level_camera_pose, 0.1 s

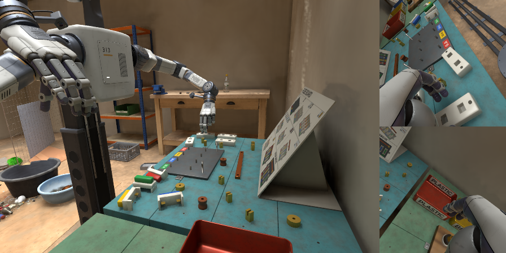R -225 48 369, 0 100 0, 92 0 -38, 96, tips 15 -12 123, 21 106 124, 4 106 125, -13 107 122, -28 104 102. L 69 288 1046, 0 100 -1, 26 0 97, 46, tips 15 -16 125, 24 -77 125, 6 -77 125, -10 -40 66, -22 -39 60. Base. Camera 1138, -1 25 97, 100 5 0
R444512342500600500592500462096t500500500i500500500m500500500r500500500l500500500 L517572511500600499526500597046t500500500i500500500m500500500r500500500l500500500 B500500500

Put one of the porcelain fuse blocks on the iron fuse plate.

L517576512500600500526500597046t501499499i500499500r499500500
